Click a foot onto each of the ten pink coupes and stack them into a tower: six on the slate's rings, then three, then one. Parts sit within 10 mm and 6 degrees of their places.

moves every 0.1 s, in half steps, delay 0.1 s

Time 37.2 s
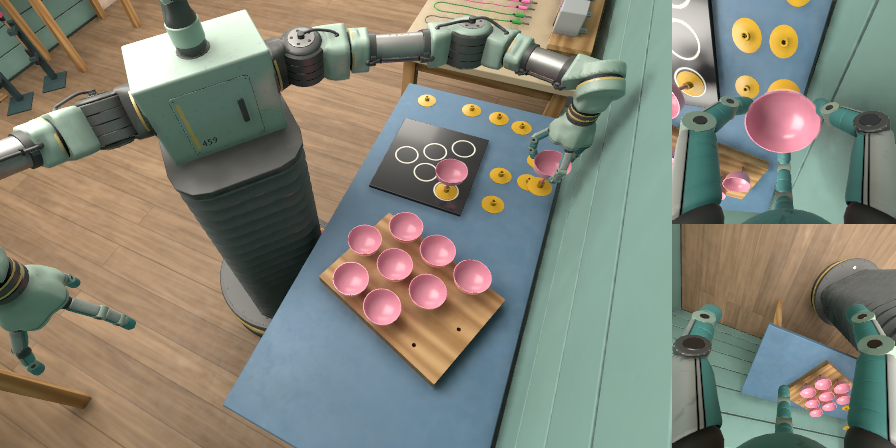C557 R384645300500600500553500585142t500418647i571541647m429541647e322602331 L618690408500600500596500526075t500544646i540477646m460477646e562633452

R498472502e503466496 L498468502e501466494
Re501484496 Li482509496
hold
hold
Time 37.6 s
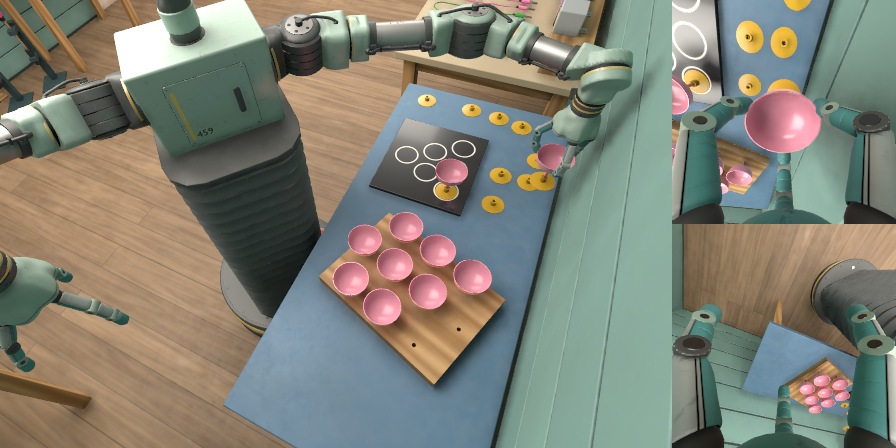C557 R384642300500600500553500585142t500418647i571541647m429541647e322598330 L618687408500600500596500526075t500544646i540477646m460477646e562629451

hold
R496496501
hold
L490496508
L479500525
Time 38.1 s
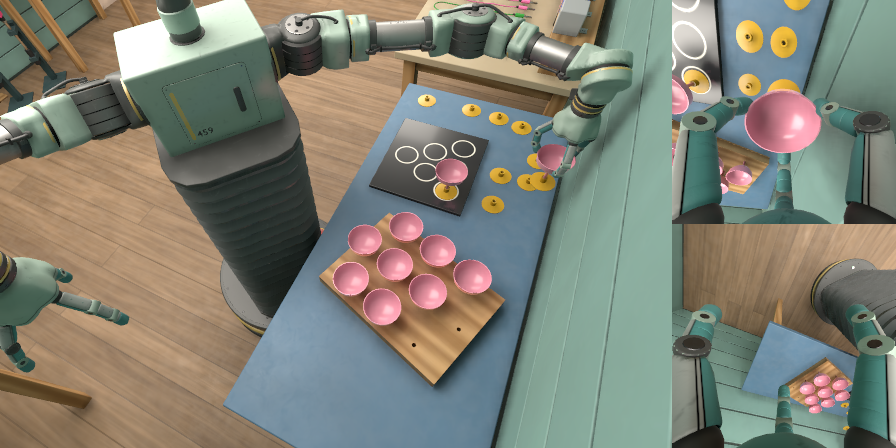C557 R384642300500600500553500585142t500418647i571541647m429541647e322598330 L617687408500600500596500526075t500544646i540477646m460477646e562629452

L461506548
L442510575
L426514592
L418514605
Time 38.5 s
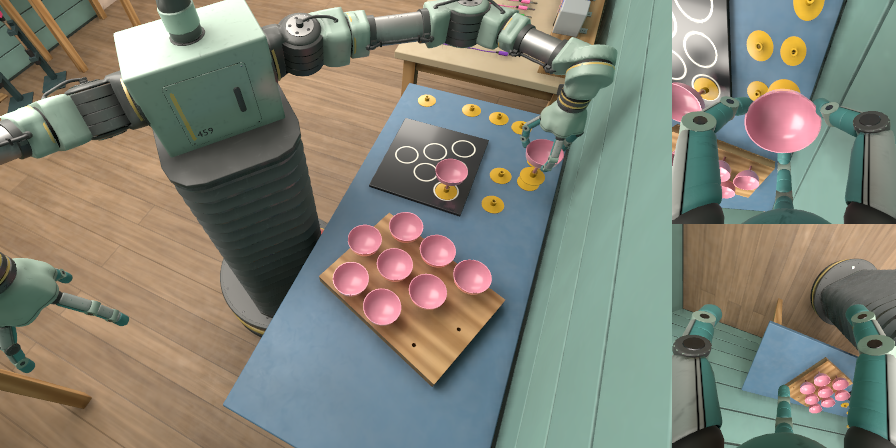C557 R384642300500600500553500585142t500418647i571541647m429541647e322598330 L610689418500600501596499526075t500544646i540477646m460477646e559627467

L413516606
L412516604
L407518597
L402518592
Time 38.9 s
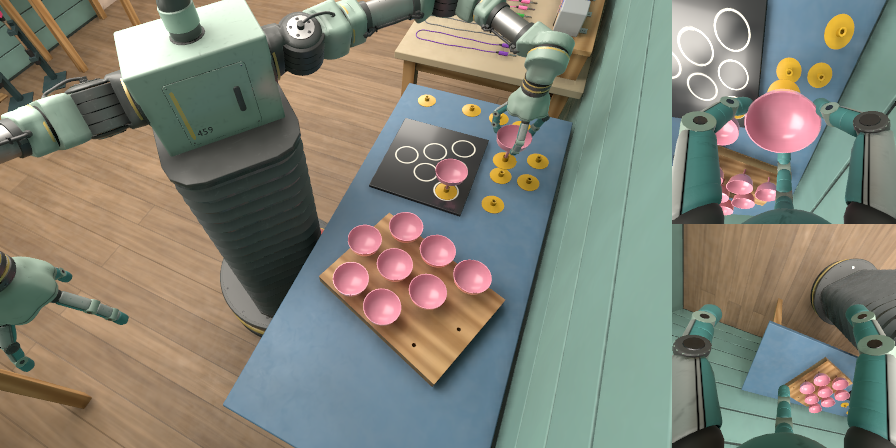C557 R384642300500600500553500585142t500418647i571541647m429541647e322598330 L596692435501600500596499526075t500544646i540477646m460477646e551621488

L393520582e436472596
L385520571e438480584
L377520553e440484574
L371518529e448488560
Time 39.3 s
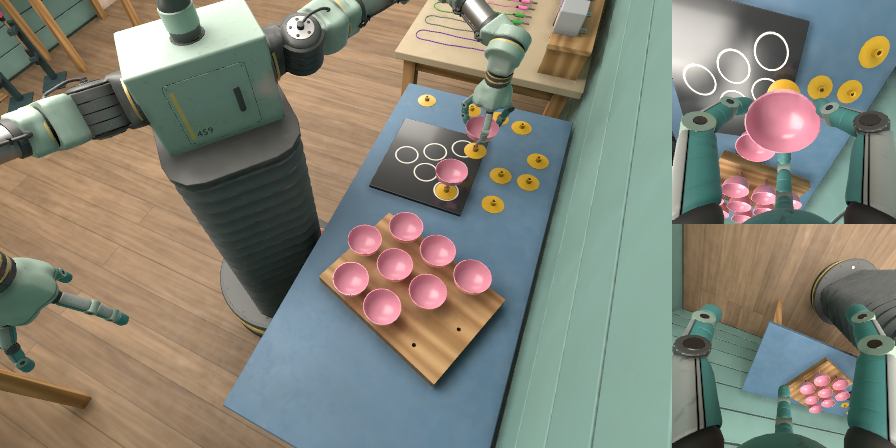C557 R384642300500600500553500585142t500418647i571541647m429541647e322598330 L578696447500600500596499527075t500544646i540477646m460477646e541617503

L369518506500502502500e461494544
L371514481
L384512467
L408508461
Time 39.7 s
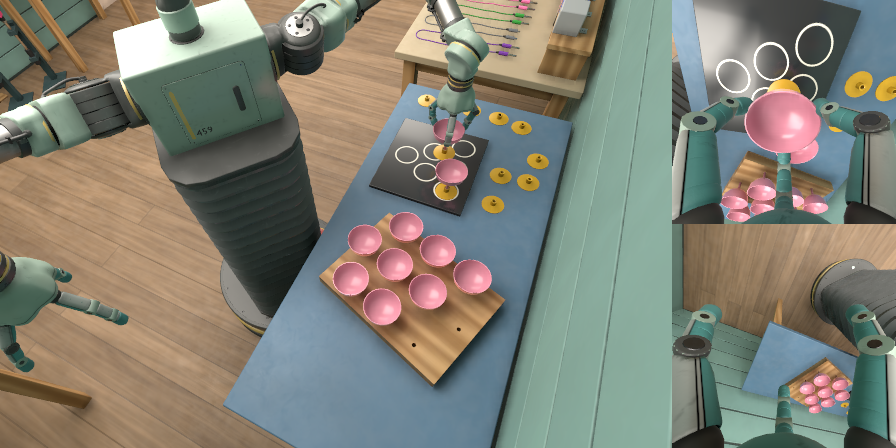C557 R384642300500600500553500585142t500418647i571541647m429541647e322598330 L558699446500600500597500526075t500544646i540477646m460477646e536616508

L437504468
L463500481498500500500
hold
L492498497
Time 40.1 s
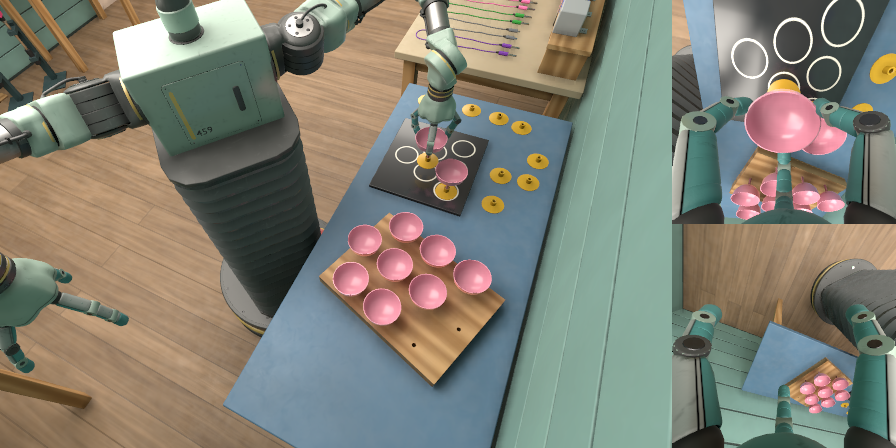C557 R384642300500600500553500585142t500418647i571541647m429541647e322598330 L549700442500600500597500526075t500544646i540477646m460477646e537617507

L498498500
hold
hold
hold
hold
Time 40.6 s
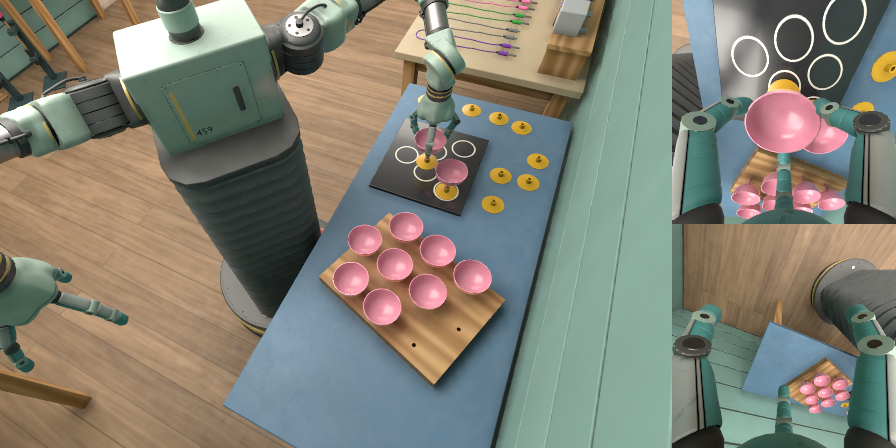C557 R384642300500600500553500585142t500418647i571541647m429541647e322598330 L549700442500600500597500526075t500544646i540477646m460477646e537617507

Li483510497m518509496
hold
L499498504
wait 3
L500512502
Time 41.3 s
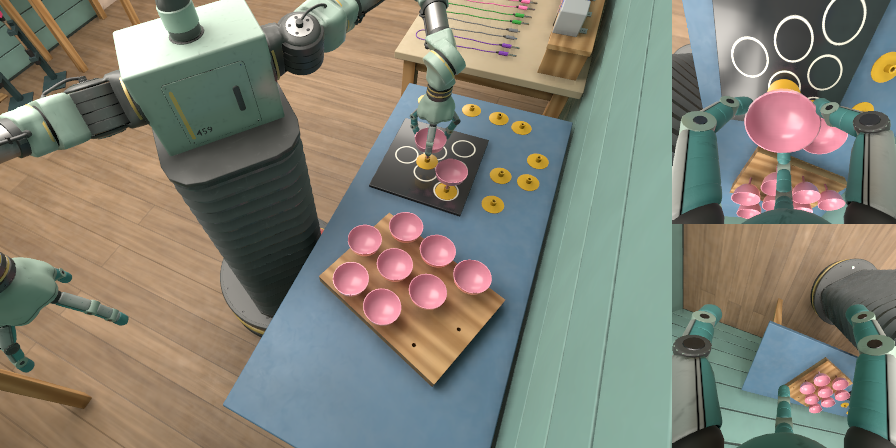C557 R384642300500600500553500585142t500418647i571541647m429541647e322598330 L549700442500600500597500526075t500544646i540477646m460477646e537617507

L500526500500500502500
L500540500
L502544500
L500544502
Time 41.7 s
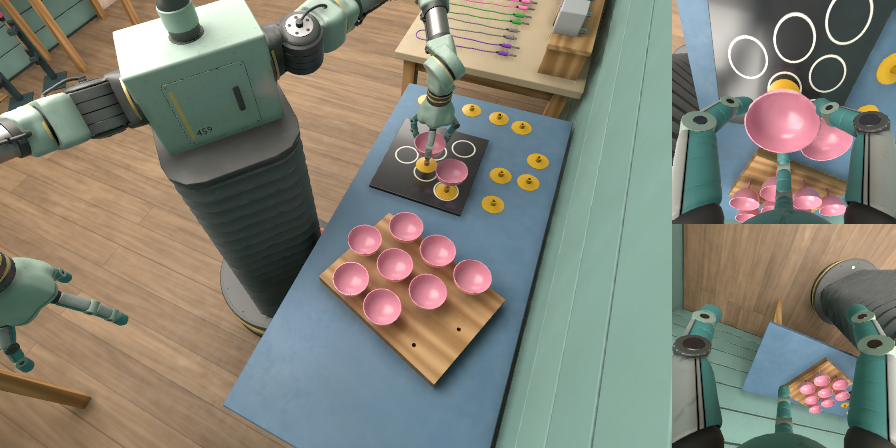C557 R384642300500600500553500585142t500418647i571541647m429541647e322598330 L550706442499600500597501526075t500544646i540477646m460477646e539618505

L500540502e513518486
L498530502
L498518502
L498508502
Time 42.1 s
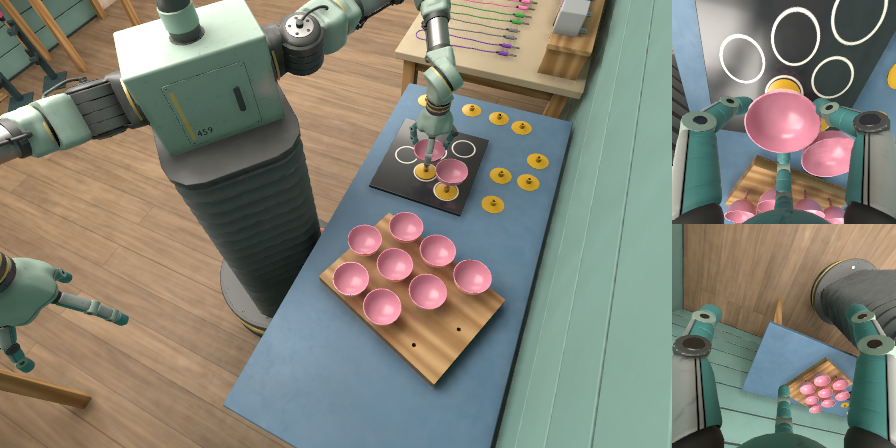C557 R384642300500600500553500585142t500418647i571541647m429541647e322598330 L550712442499600500597501526075t500544646i541477646m460477646e540620504

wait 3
Lt500494499i491505499m509505499
Lt500499500i500500501m500500501
Lt500501500i501499500m499499500
Lt500503500i502499500m498499500
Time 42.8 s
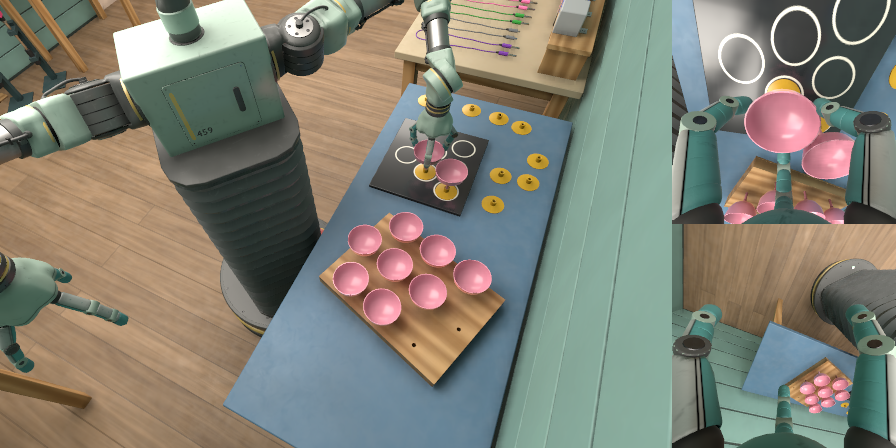C557 R384642300500600500553500585142t500418647i571541647m429541647e322598330 L550712442499600500597501526077t500545646i542476647m459476647e541620504

Lt500504500i503498500m497498500
Lt500507500i505497500m495497500
Li503498500m496498500
hold
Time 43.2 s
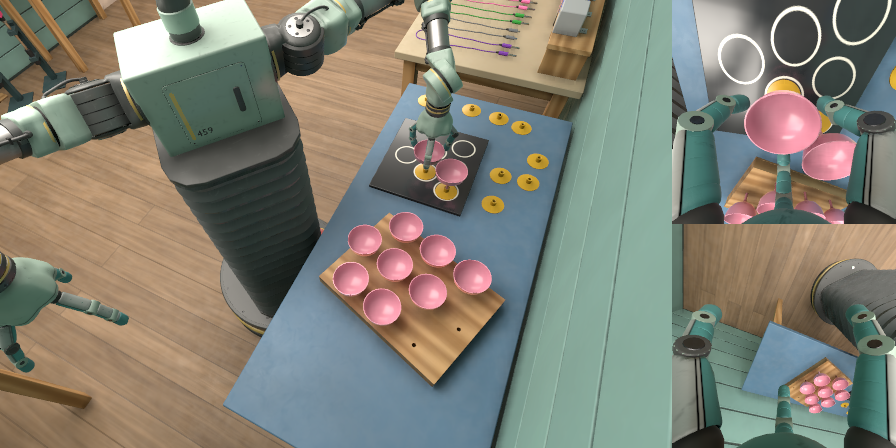C557 R384642300500600500553500585142t500418647i571541647m429541647e322598330 L550713442499600500597501526088t500552646i546474647m455474647e541620504

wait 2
L498484500t500502500i502499500m498499500
L498462500
L496444489500504500500
L493436470500510500500
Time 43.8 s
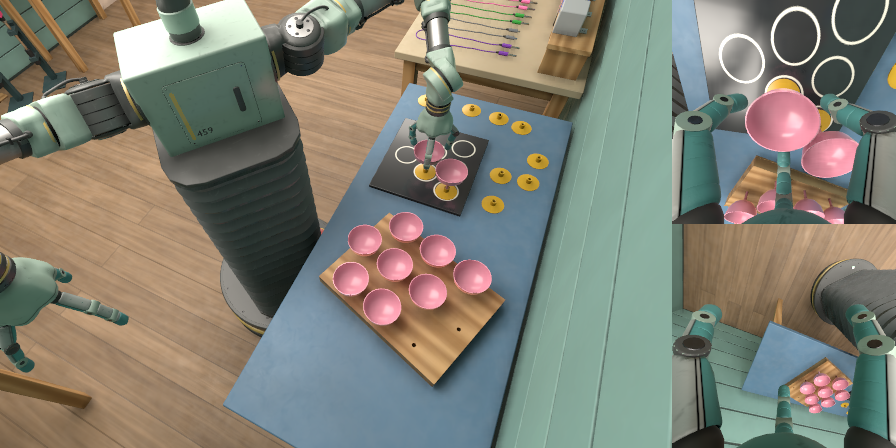C557 R384642300500600500553500585142t500418647i571541647m429541647e322598330 L550710442499600500597501526093t500554646i547473647m453473647e540619505

L489446437500518500500
L485468402500522500500
L482490375500526500500
L482502363500526500500
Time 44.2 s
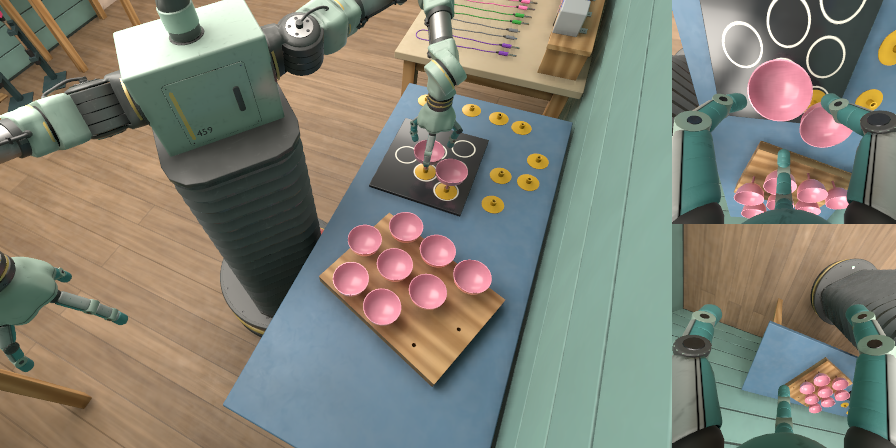C557 R384642300500600500553500585142t500418647i571541647m429541647e322598330 L548702431499600500599501516093t500555646i547473647m453472647e547621495

L481504358500526500500
L479504358500526500500
L477504360498526498500
L477504360498528498500e540536347
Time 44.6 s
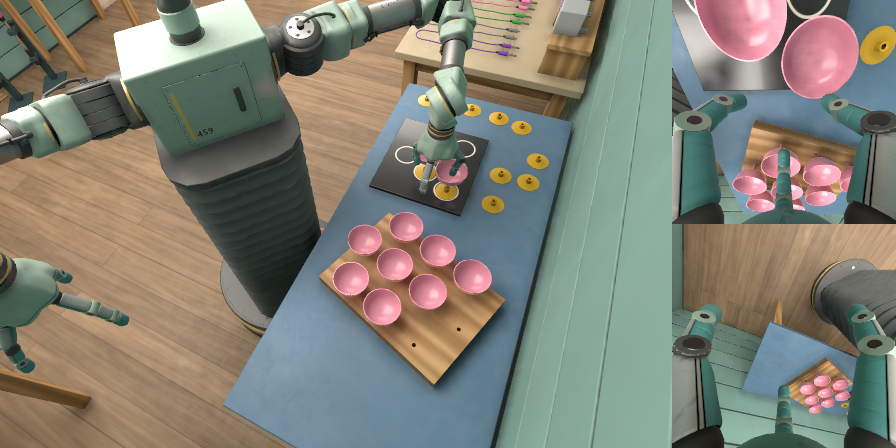C557 R384642300500600500553500585142t500418647i571541647m429541647e322598330 L546703410499600500600501503093t500555646i547473647m453472647e556626478

L479502360498528498500
L481502358500528500500
L481504358500526500500
L479504360498526500500
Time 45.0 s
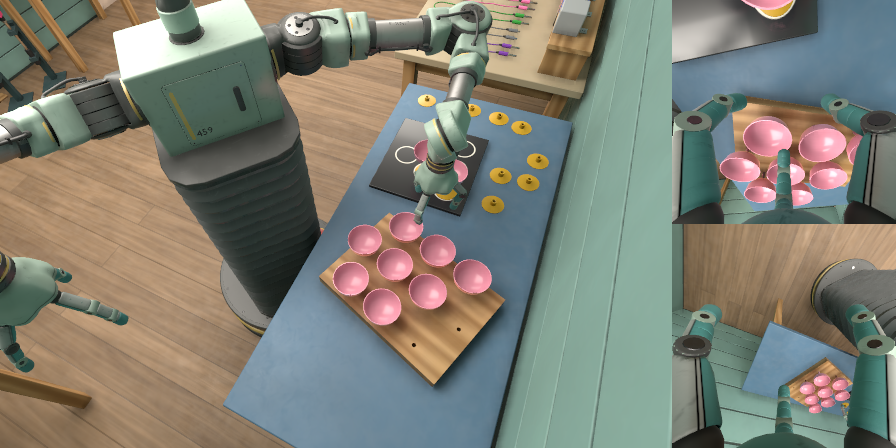C557 R384642300500600500553500585142t500418647i571541647m429541647e322598330 L543704387500600500599500487093t500555646i547473647m453472647e561632454

L479504360498526500500
L479504360498528500500
L479504360498528498500
L480504362498526498500
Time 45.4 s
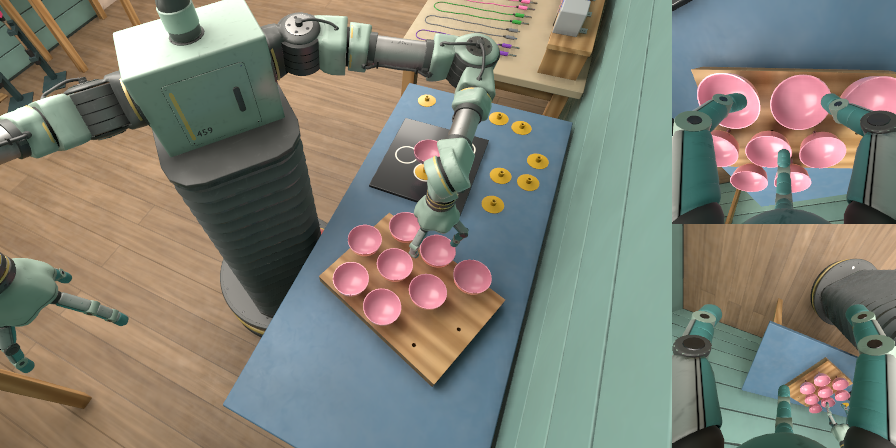C557 R384642300500600500553500585142t500418647i571541647m429541647e322598330 L539705361499600500596501471093t500555646i547473647m453472647e559636424

L482502375498524498500
L486502400500520500500
L488500433500514500500
L494498464
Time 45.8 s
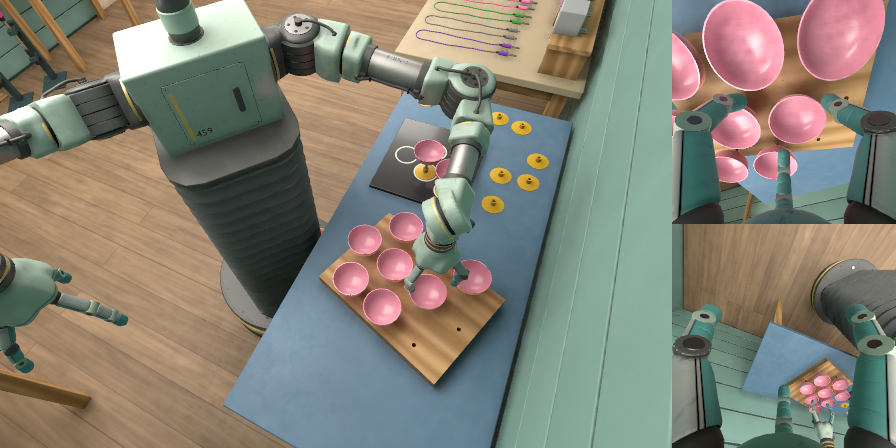C557 R384642300500600500553500585142t500418647i571541647m429541647e322598330 L536706340500600501591501458093t500555646i547473647m453472647e553637407

hold
L500498498
L500498502498500500500
hold
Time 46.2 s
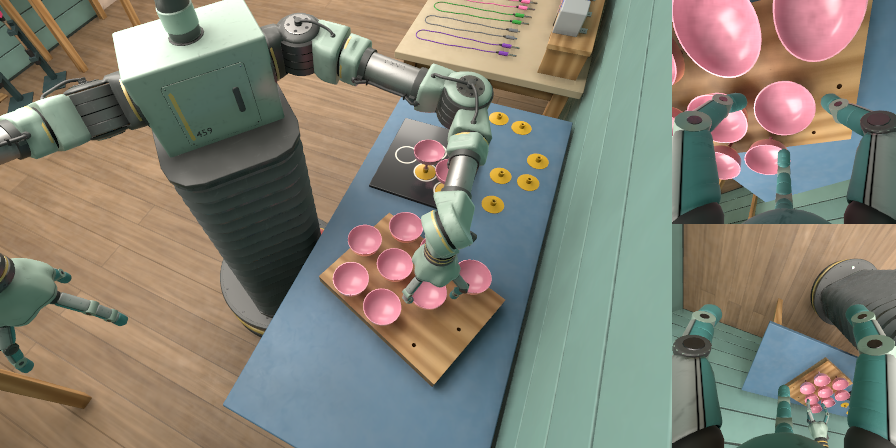C557 R384642300500600500553500585142t500418647i571541647m429541647e321598330 L536706337500600500590500456093t500555646i547473647m453472647e552637405

hold
hold
L500514502
L500530502
L500544502
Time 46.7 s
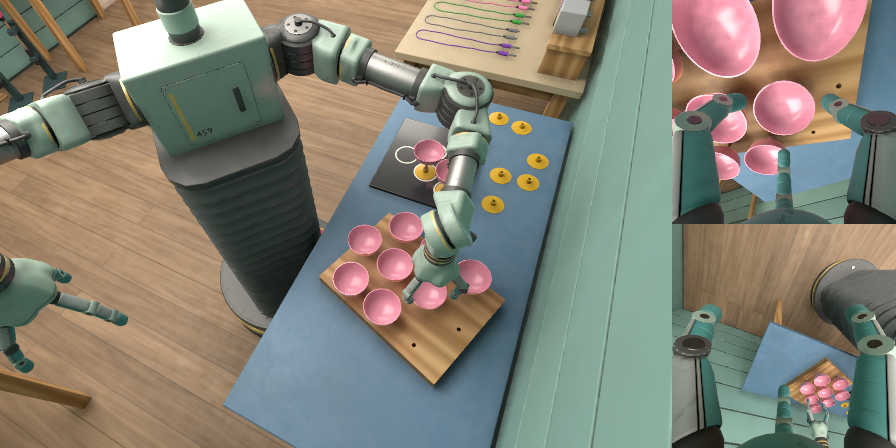C557 R384642300500600500553500585142t500418647i571541647m429541647e322598330 L536707337500600500590500456093t500555646i547473647m453472647e552638405

L500544502
L500530502
hold
hold
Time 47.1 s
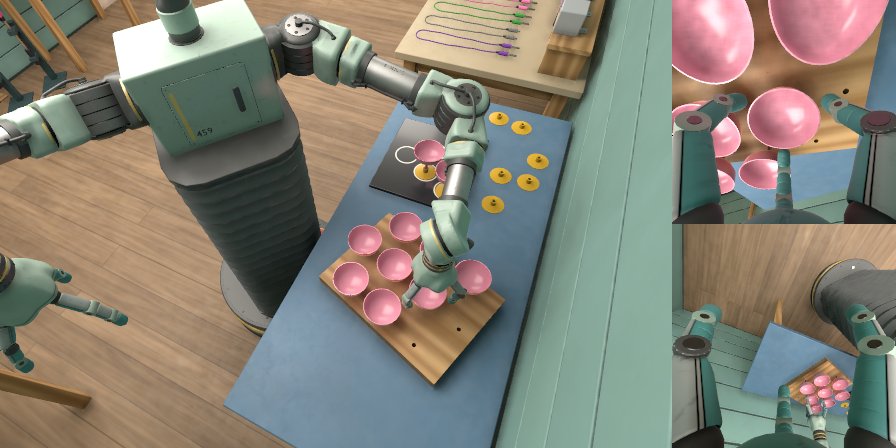C557 R384642300500600500553500585142t500418647i571541647m429541647e322598330 L536714337500600500590500456093t500555646i547473647m453472647e551641405

Lt500495500i497502500m503502500
Lt500489500i490506500m510506500
Lt500496500i495503500m505503500
Lt500498500i499501500
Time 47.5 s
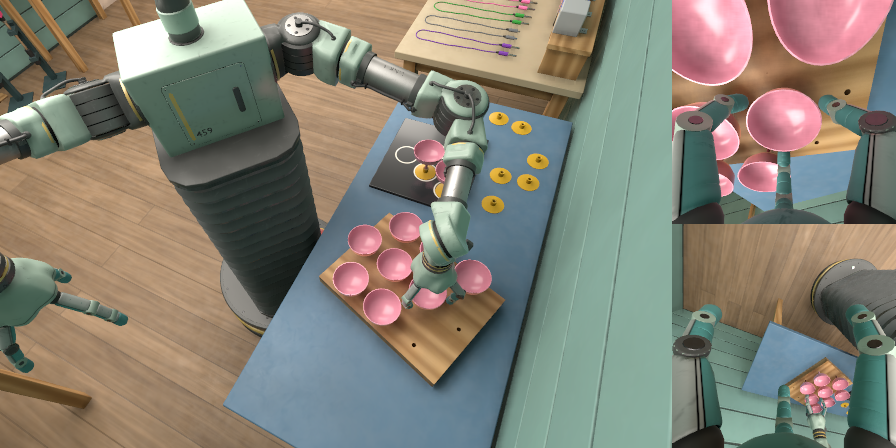C557 R384642300500600500553500585142t500418647i571541647m429541647e322598330 L536715337500600500590500456080t500547646i542476647m458476647e551641405

Lt500498500i497502500m503502500
Lt500491499i489506498m510506498
Lt500486498i483510497m517510497
Lt500486498i482510496m518510496
L500494502
L500476502
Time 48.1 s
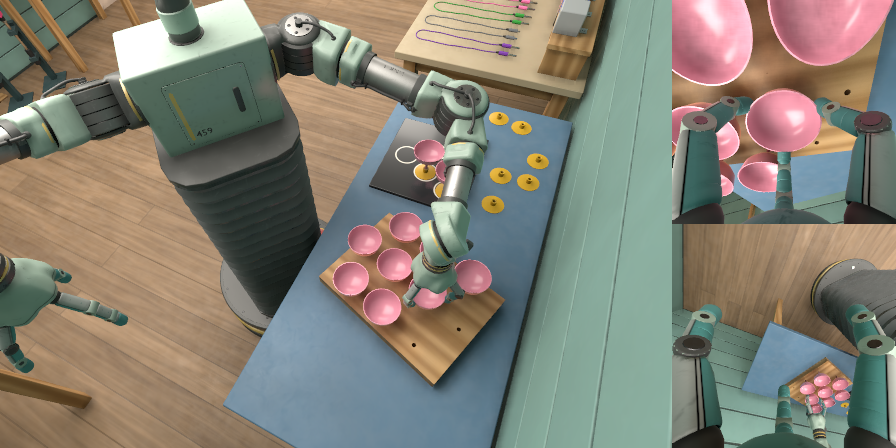C557 R384642300500600500553500585142t500418647i571541647m429541647e322598330 L536715337500600500590500456076t500545646i540477646m460477646e551641405

L500454502
L499428504
L501410506
L511394520
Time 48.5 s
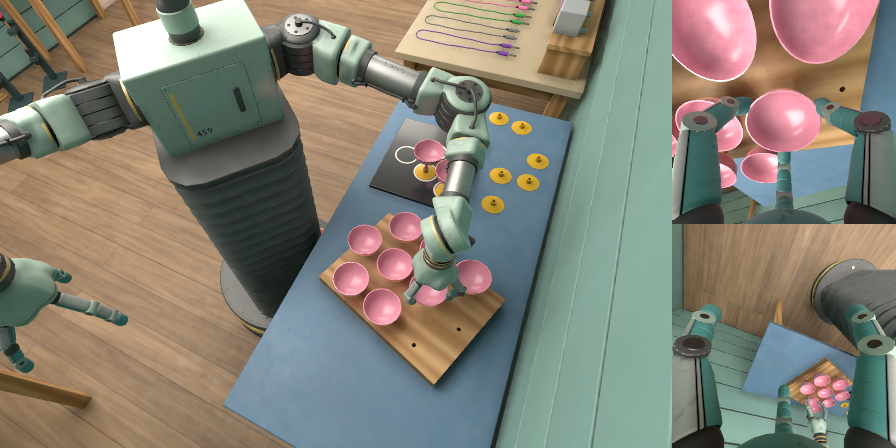C557 R384642300500600500553500585142t500418647i571541647m429541647e322598330 L536709337500600500590500456076t500545646i540477646m460477646e552638405

L526390537
L546404561
L562428583
L575460599
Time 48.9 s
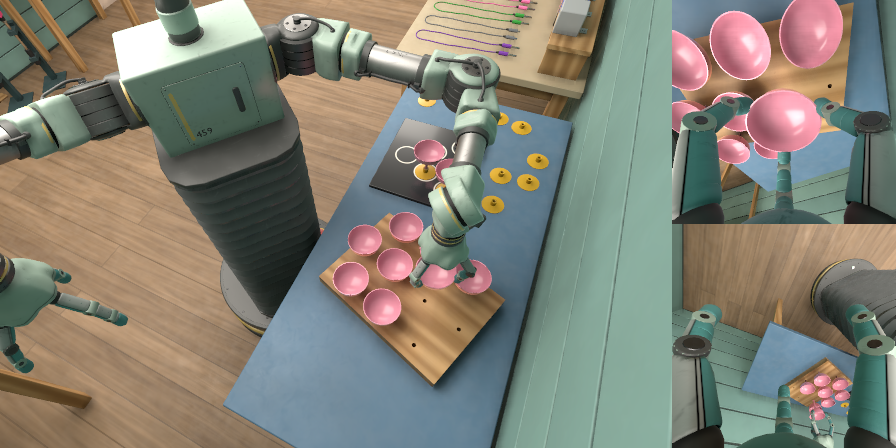C557 R384642300500600500553500585142t500418647i571541647m429541647e322598330 L539692341500600500590500456076t500545646i540477646m460477646e556629411

L582482609
L583498611
L581504610
L582506609
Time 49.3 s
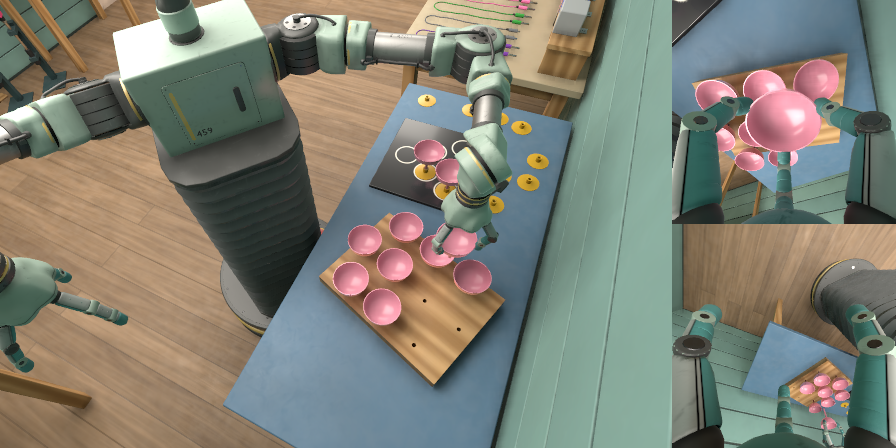C557 R384642300500600500553500585142t500418647i571541647m429541647e322598330 L554688360500600500590500456076t500545646i540477646m460477646e561626433

L581506610
L581506610
L581506610
L582504609
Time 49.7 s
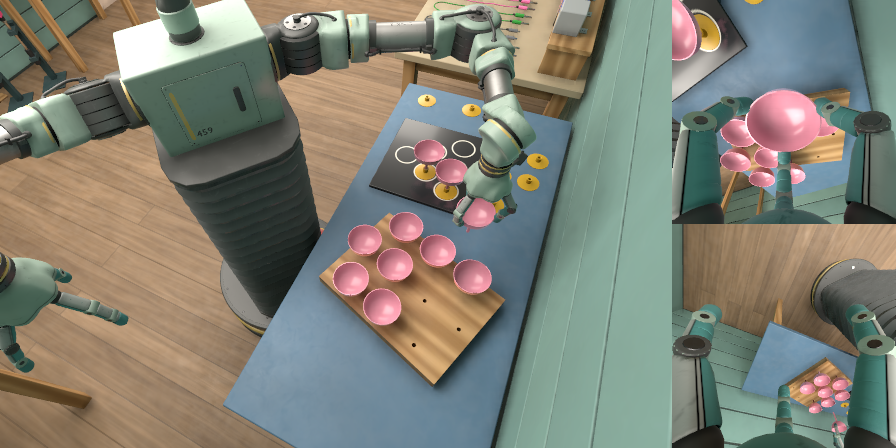C557 R384642300500600500553500585142t500418647i571541647m429541647e322598330 L566689376500600500590500456076t500545646i540477646m460477646e562626447

L584504609
L584504609
L582506609
L577510603
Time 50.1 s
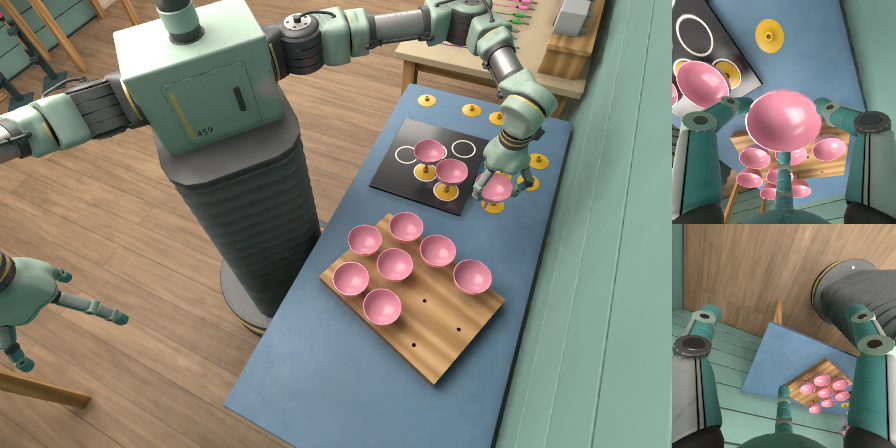C557 R384642300500600500553500585142t500418647i571541647m429541647e322598330 L582690396499600500590500456076t500545646i540477646m460477646e560626465

L568518594
L550530570
L531540544
L512532521502498498500
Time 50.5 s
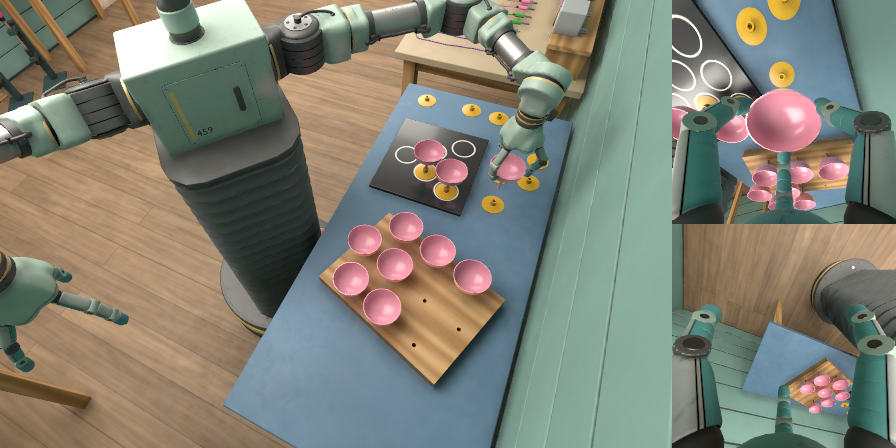C557 R384642300500600500553500585142t500418647i571541647m429541647e322598330 L593694410499600500590500456076t500545646i540477646m460477646e558627471

hold
hold
hold
hold
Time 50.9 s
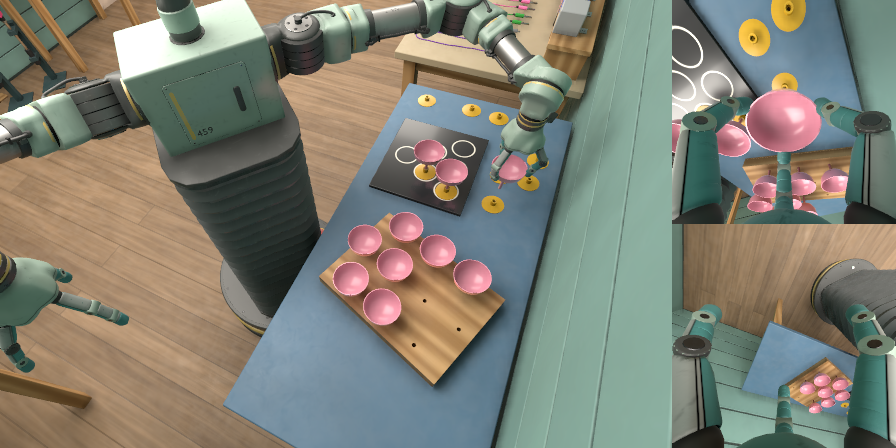C557 R384642300500600500553500585142t500418647i571541647m429541647e322598330 L594698411500600501590500457076t500545646i540477646m460477646e558627471

L498498502498500500500
hold
hold
hold
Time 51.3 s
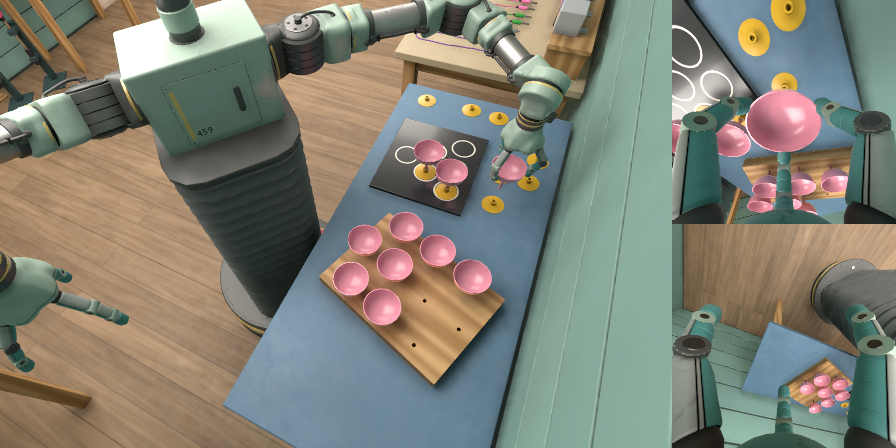C557 R384642300500600500553500585142t500418647i571541647m429541647e322598330 L594698411500600500590500457076t500545646i540477646m460477646e558627472

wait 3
L498520500
L498544498
L496564497
L498566500
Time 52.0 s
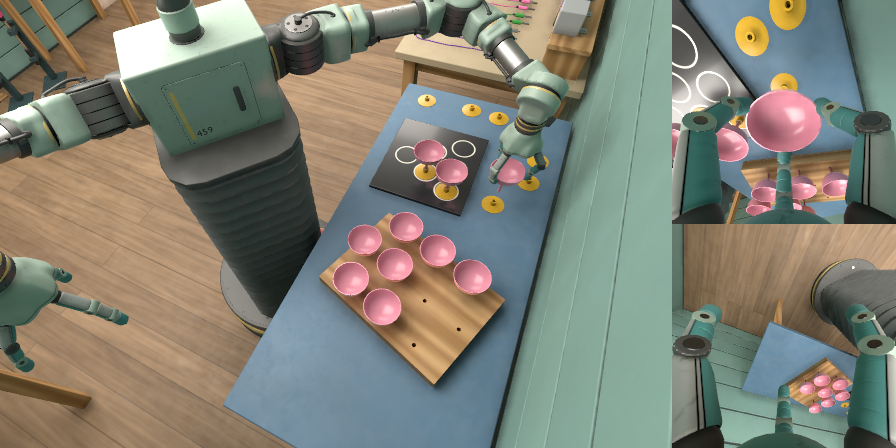C557 R384642300500600500553500585142t500418647i571541647m429541647e322598330 L594704411500600500590500457076t500545646i540477646m460477646e559628470

L498552502
L498536502
L498522500
L496514501
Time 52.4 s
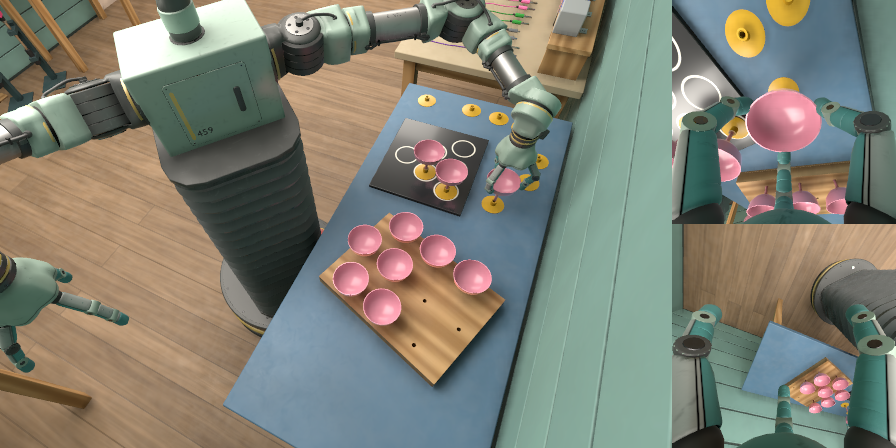C557 R384642300500600500553500585142t500418647i571541647m429541647e322598330 L594712411500600500590500457076t500545646i540477646m460477646e559629468

L498508502
hold
hold
hold
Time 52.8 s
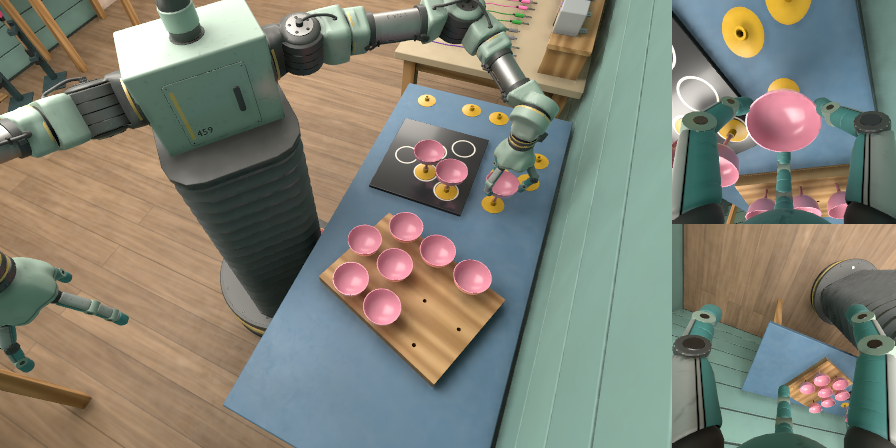C557 R384642300500600500553500585142t500418647i571541647m429541647e322598330 L594713411500600500590500457076t500545646i540477646m460477646e559630468

L498502502
L498508502t500490498i488508498m513507498
L498510500t500497500i496503500m505502500
L498510500t500501500i501500500m499500500
L498526502t500502500i501499500m498499500
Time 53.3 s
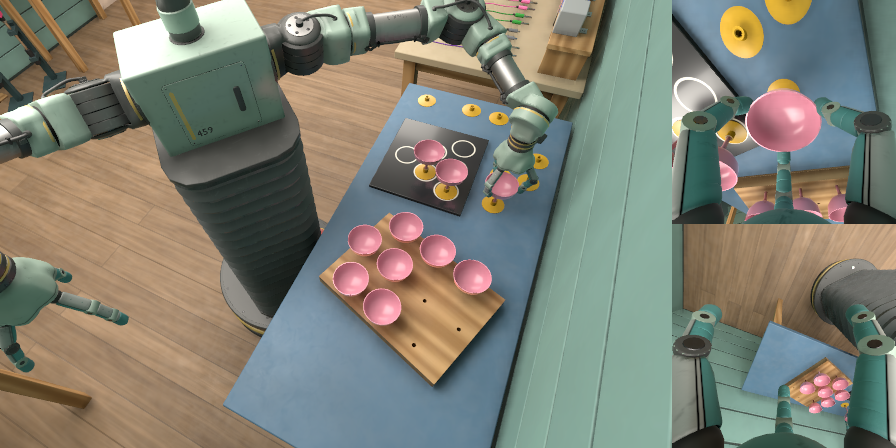C557 R384642300500600500553500585142t500418647i571541647m429541647e322598330 L594715411500600500590500457078t500546647i541477647m459476647e559630467

L497550504t500503500i502498500m497499500
L497576504e508518465
L498586502t500502500
L498580502
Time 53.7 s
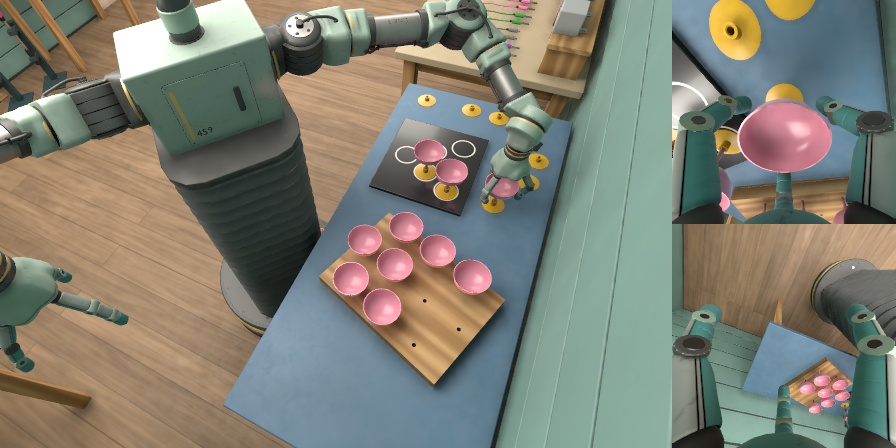C557 R384642300500600500553500585142t500418647i571541647m429541647e322598330 L594726411500600500590500457083t500549647i543475647m457476647e560632463

L499564504t500501500
L499550508
L499538508t500504500i504498500m497498500
L498538510t500505500i504498500m496497500
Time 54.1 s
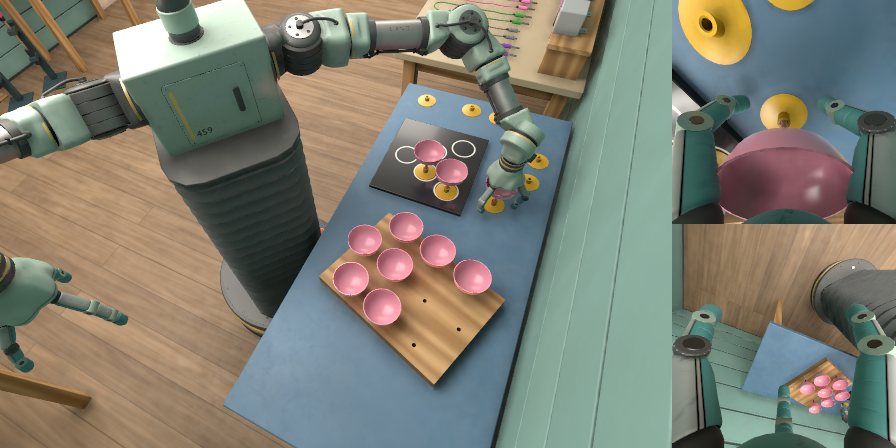C557 R383642300500600500553500585142t500418647i571541647m429541647e322598330 L594733411501600499590499457089t500552646i545474646m454474646e560635460

Lt500504500i503498500
L499514506
L498486502
L498450502t500497501i497501501m503501501
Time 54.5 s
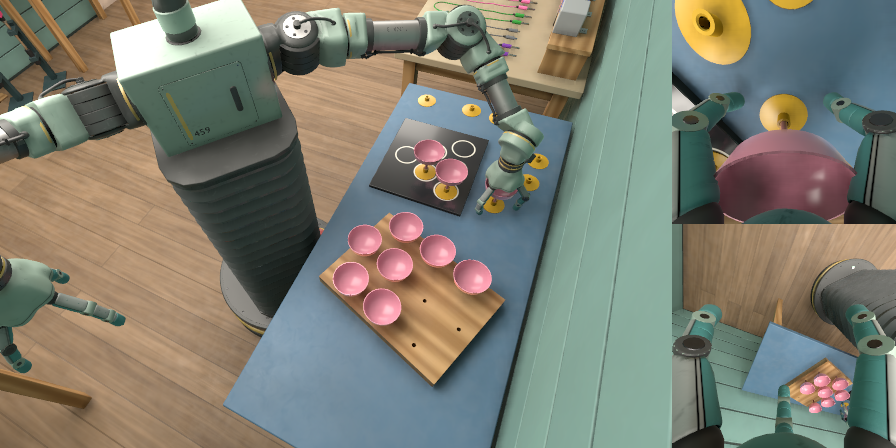C557 R383642300500600500553500585142t500418647i571541647m429541647e322598330 L594733411500600499590499457098t500557646i550471646m450471646e560635460

L498416502t500492500i491505500m509505500
L498394502t500492500i491505500m509505500
L493398503t500493500i492505500m508505500
L494428501t500504500i505498500m496498500
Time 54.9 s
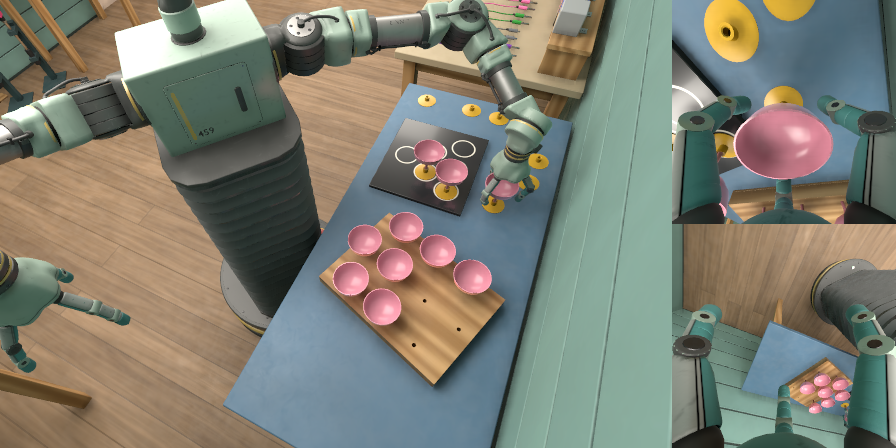C557 R384642300500600500553500585142t500418647i571541647m429541647e322598330 L594719411500600500590500457079t500548646i541476646m459476646e560631466

hold
hold
Lt500495500i496502500m504503500
Lt500495500i495502500m505503500
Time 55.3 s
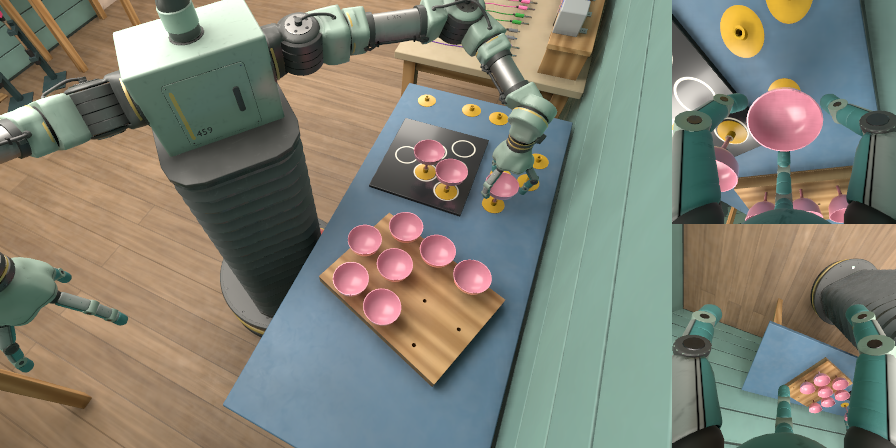C557 R384642300500600500553500585142t500418647i571541647m429541647e322598330 L594715411500600500590500457091t500554646i547473647m454474646e559630467

Lt500495500i495502500
Lt500495500i496502500m504502500
Lt500495500i496503500m504502500
Lt500498500
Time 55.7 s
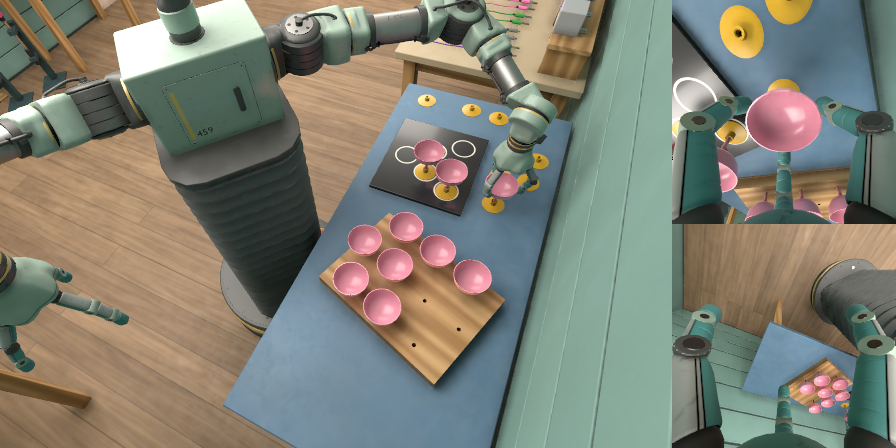C557 R384642300500600500553500585142t500418647i571541647m429541647e322598330 L594715411500600500590500457078t500547647i541476647m459476647e559630467

Lt500493499i490506499m510506499
Lt500488498i483510497m516510497
L498492502t500486498i482510496m517510496
L498474502
L499452506m517509496
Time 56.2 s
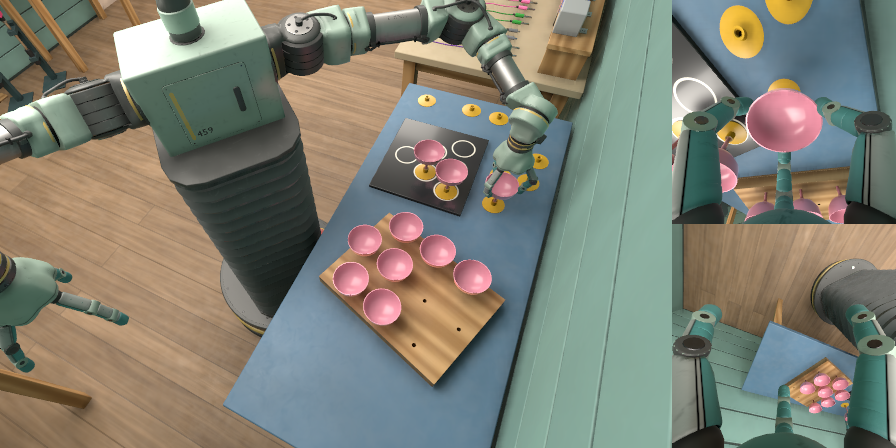C557 R384642300500600500553500585142t500418647i571541647m429541647e322598330 L594715411500600500590500457075t500546647i540477647m461478646e559629468

L498440520
L499440540
L493454572500502500500
L484468599
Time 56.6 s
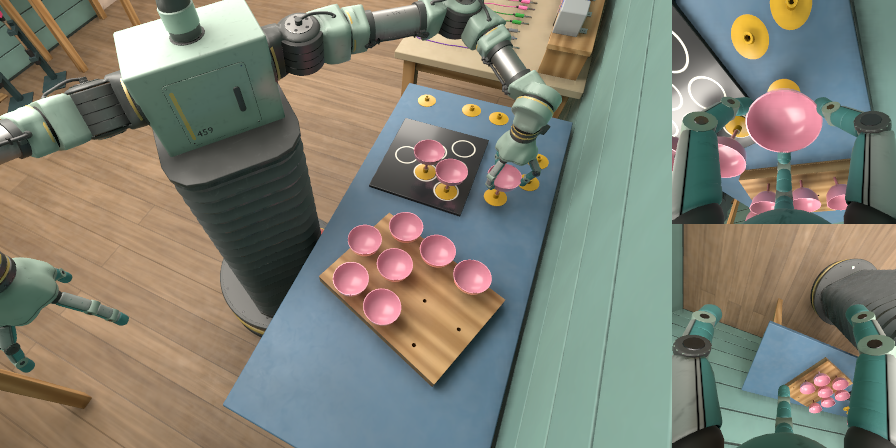C557 R384642300500600500553500585142t500418647i571541647m429541647e322598330 L594707413500600500590500457075t500546647i539477647m461478646e558628472

Re505500497 L463478615e457494602
L440480615
L416482603
L401482586
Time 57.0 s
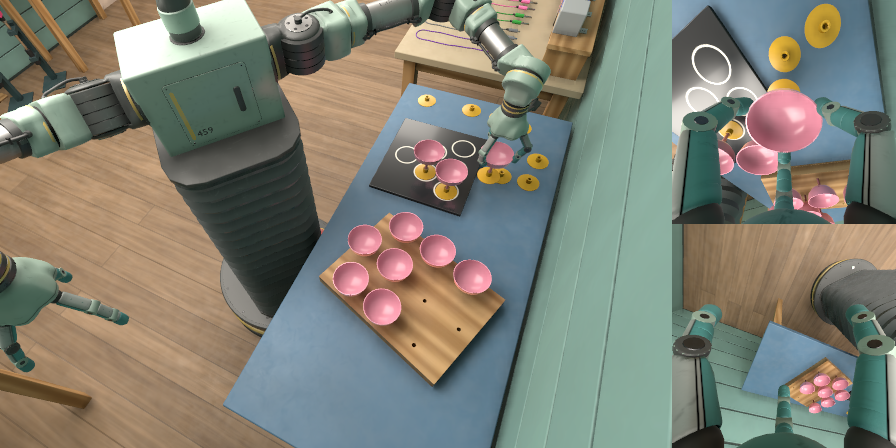C557 R384642300500600500553500585142t500418647i571541647m429541647e322598330 L590703430500600500590500456075t500546647i539477647m461478646e552626488

L407486562
L426488539
L454492520500502500500
L474496509
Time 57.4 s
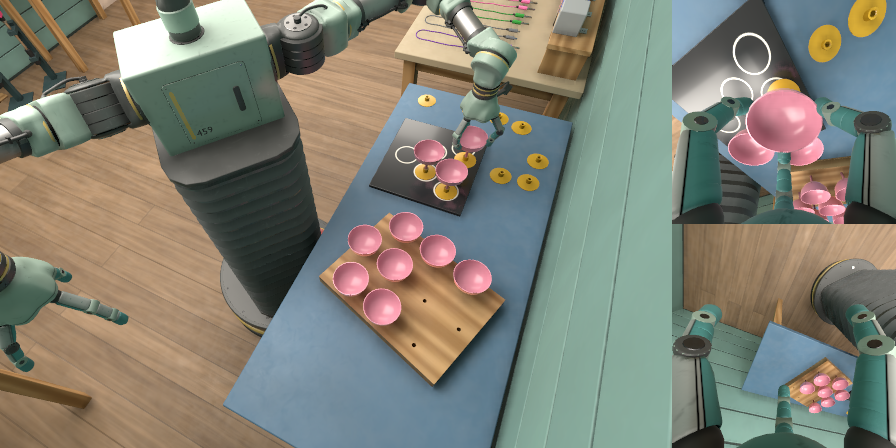C557 R384642300500600500553500585142t500418647i571541647m429541647e322598330 L574701443501600500590499456075t500546647i539477647m461478646e541624503

hold
hold
hold
L498496502
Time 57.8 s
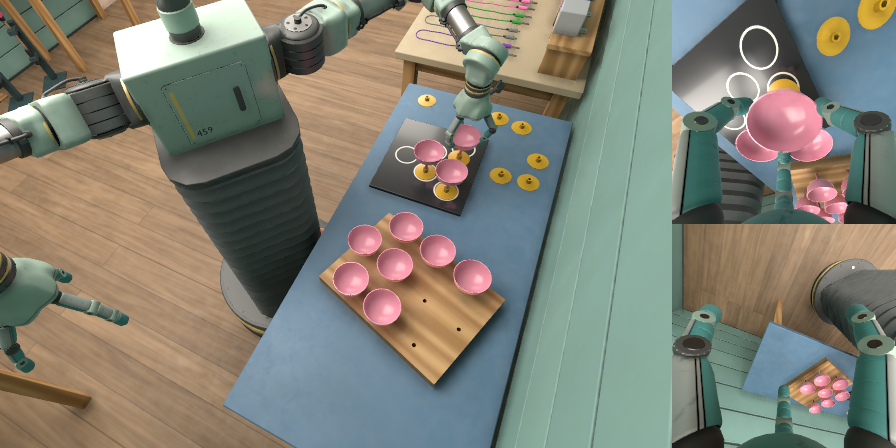C557 R384642300500600500553500585142t500418647i571541647m429541647e322598330 L572701443500600500590500455075t500546647i539477647m461478646e540624504

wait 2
L498518500e507510495
L498540500500500502500e510514490
Re502500498 L498558500e511518486
L498558502e511518486
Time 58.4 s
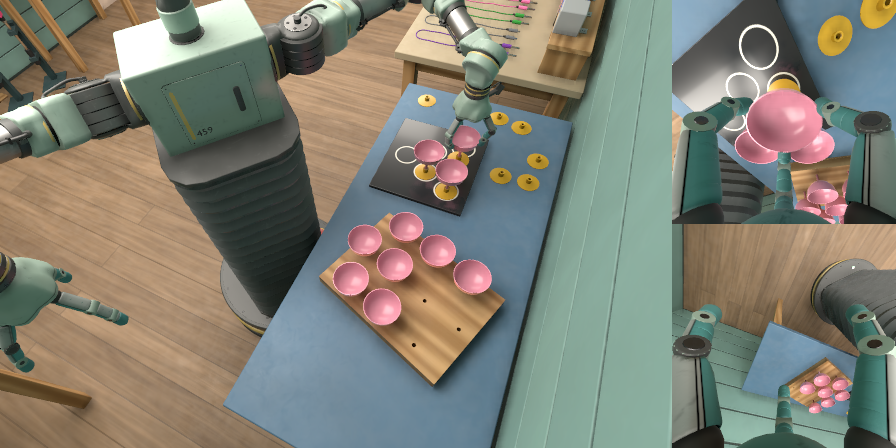C557 R384642300500600500553500585142t500418647i571541647m429541647e322598330 L572705443500600500590500456075t500546647i539477647m461478646e541626503

L498544502e510508488
L498528502e505506493
hold
hold
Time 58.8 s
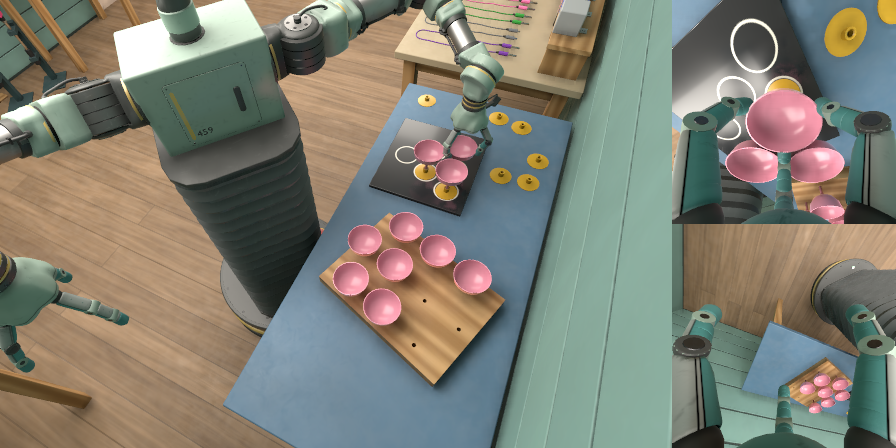C557 R384642300500600500553500585142t500418647i571541647m429541647e322598330 L572712443499600500590501456075t500546647i539477647m461478646e542627502

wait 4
Lt500494499i492505499m509505499
Lt500501500i500500501m500500501
Lt500502500i501499500m499499500
Lt500502500i502499500m498499500
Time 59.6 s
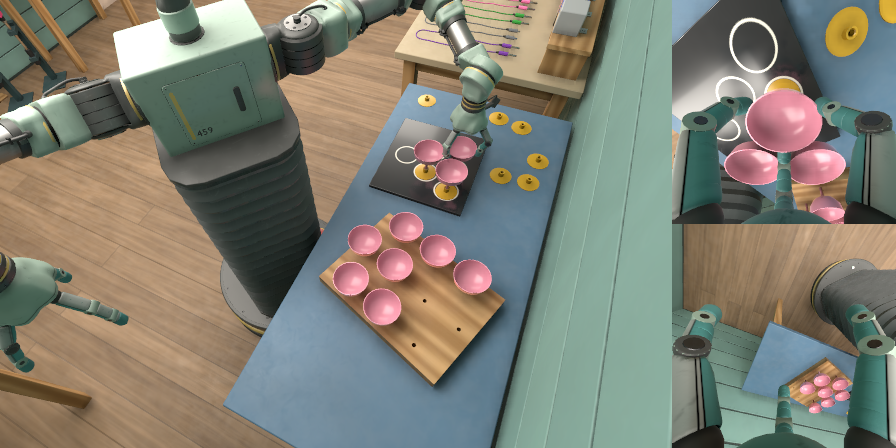C557 R384642300500600500553500585142t500418647i571541647m429541647e322598330 L572712443499600500590500456078t500547647i541476647m459477647e542627502

L498500502t500503500i503498500m497498500
Lt500504500i504498500m496498500
hold
hold
L498484500t500504500i503498500m497498500
